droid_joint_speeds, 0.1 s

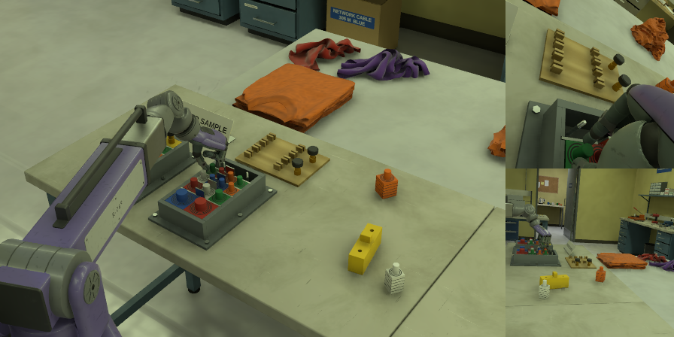R joints -45 89 99 -29 -68 58, 565 419 79, -3 1 -100, 99 -11 -3, 0, tips 15 36 122, 15 67 123, 7 32 70, -8 28 64, -17 31 56. Torso joints 652. Base. Camera -58 -935 1115, 39 72 -58, 87 -50 -3

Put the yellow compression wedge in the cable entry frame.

[0.00, 0.00, 0.000, 0.00, 0.00, 0.00, 0.94, 0.000, -0.037, 0.000, 0.000, 0.011, 0.002, 0.000, 0.020, 0.070, 0.000, 0.010, 0.030, 0.000, 0.000, 0.060, 0.000, 0.000, 0.000, 0.00]
